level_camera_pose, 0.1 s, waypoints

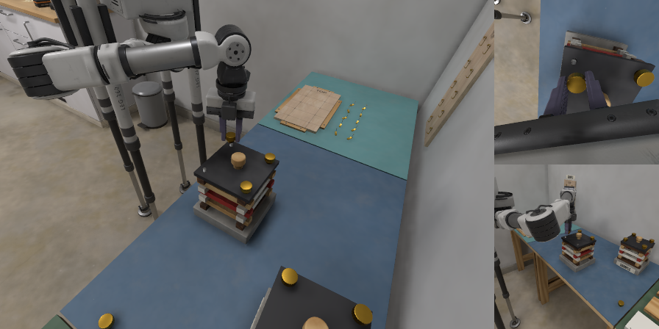R -20 388 516, 0 100 0, 99 0 -10, 26. Base. Camera 613, 4 69 73, 100 -6 0
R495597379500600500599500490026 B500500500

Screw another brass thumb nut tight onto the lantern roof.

R495599379500600500600500492020
